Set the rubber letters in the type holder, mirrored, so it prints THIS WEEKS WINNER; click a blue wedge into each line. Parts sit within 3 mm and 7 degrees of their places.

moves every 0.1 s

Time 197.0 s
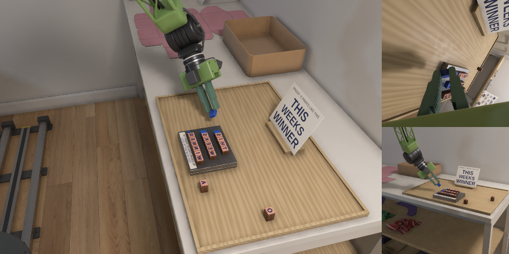C540 R515650438536573442569437463016e429514442

R490498490511530478500
R490499490510530479500
R489499489510530478500
R489499489510530477500
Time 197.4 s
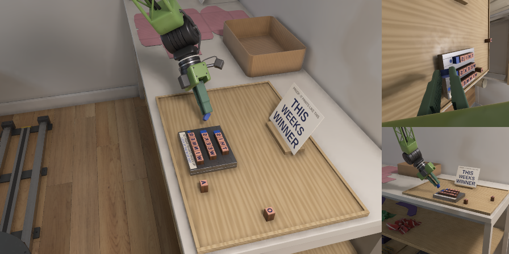C540 R511650433533571438522431431016e428512441

R490498490509529477500
R490498490509529477500
R490498490509529476500
R490498490508529475500
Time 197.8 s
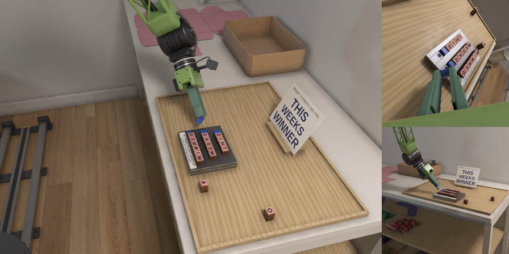C540 R506649428530569435466443425016e427511440

R489499490508529475500
R489499490508528475500
R490498489508528475500
R490498490507528474500
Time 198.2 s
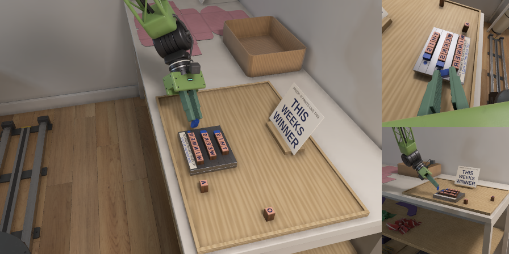C540 R502648424527567431422474444016e427510439

R490498490507527473500
R491499491506525475500
R493502492505520481500
R495506495503513487500
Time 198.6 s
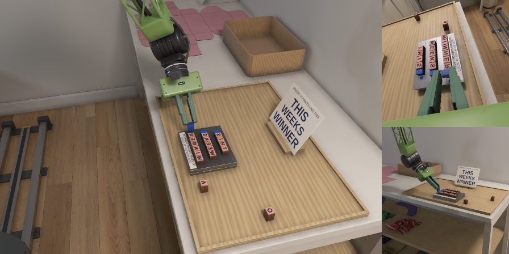C540 R498649420525564428404506472016e427510439

R497507497501507493500
R499506499
hold
hold
hold
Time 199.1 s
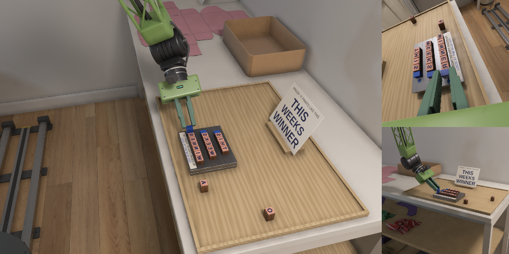C540 R498650420525564427403510476016e428512439

R500502500501500500500
R500504499
R499504499
R499502499
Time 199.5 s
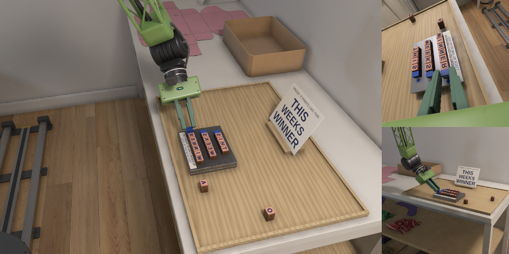C540 R498652419525564428403510476016e429512439

R499501499500500501500
R500503500499500504500
R501505500498500506500
R501505500498500507500
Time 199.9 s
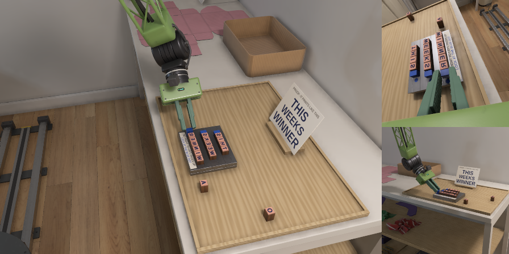C540 R498653419522564427403505476016e430514439

R501503500499500506500
hold
hold
hold
